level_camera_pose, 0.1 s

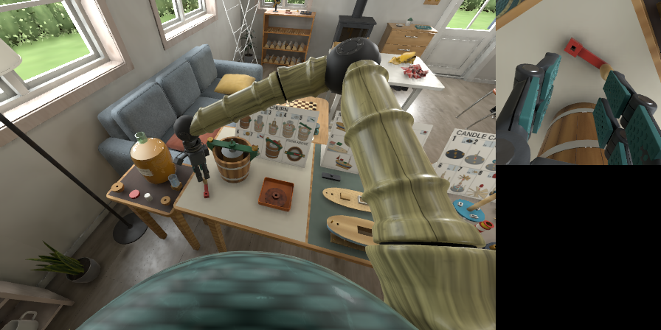R -199 611 492, 0 100 0, -47 0 88, 45. Base. Head 1 49. Camera 1539, 0 75 66, 100 0 0
R450653373500600500453500588045 B500500500 E500500

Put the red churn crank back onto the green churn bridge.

R450659371500600500418500557045
